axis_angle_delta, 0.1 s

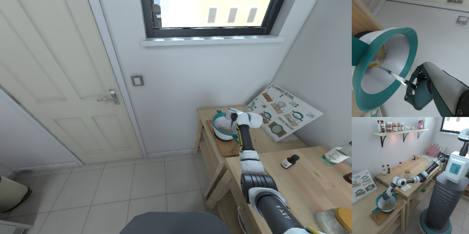R 691 -402 187, 70 -53 -47, 50 84 -21, 4, tips 17 32 107, 18 58 108, 7 44 65, -10 42 57, -22 41 52. Base. Head 0 41. Camera 77 -5 719, 75 0 -66, 0 -100 0

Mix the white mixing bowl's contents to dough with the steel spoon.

position: -0.6 3.1 -0.2; rotation: 0.74 0.55 -0.38 1.2; gripper: 0.0; thumb: -0.1 0.2 -0.1; index: 0.1 -0.6 -0.3; middle: 0.0 0.0 0.0; ring: 0.0 -0.1 0.0; little: 0.0 0.0 0.0
base: 0.0 0.0 0.0
